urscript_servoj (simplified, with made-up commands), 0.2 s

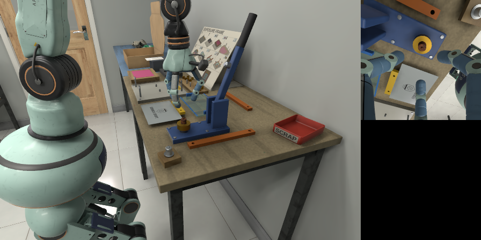R joints 21 -4 126 5 47 163, 311 -118 130, 3 0 -100, -99 13 -3, 57, tips 0 -37 146, 31 18 147, -31 18 147. Torso joints 219. Base. Camera 117 -672 374, 28 83 -48, 94 -33 -3
servoj([0.3636, -0.0651, 2.1924, 0.0907, 0.8258, 2.8524])
rq_move(153)
set_thumb([0.000, -0.037, 0.146])
set_index([0.031, 0.018, 0.147])
set_middle([-0.031, 0.018, 0.147])
set_torso([0.219])
set_base([0.000, 0.000, 0.0000])

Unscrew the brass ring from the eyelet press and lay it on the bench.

servoj([0.3646, -0.0372, 2.1703, 0.0866, 0.8544, 2.9149])
set_thumb([0.000, -0.036, 0.146])
set_index([0.032, 0.018, 0.147])
set_middle([-0.032, 0.018, 0.147])
